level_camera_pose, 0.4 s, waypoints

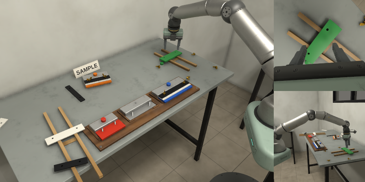R 212 690 1341, 1 99 14, 100 0 -9, 68. Camera 768, 0 61 79, 100 0 0
R553673585501599514600500491068

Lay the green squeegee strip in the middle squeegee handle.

R553669585502600504583501444068
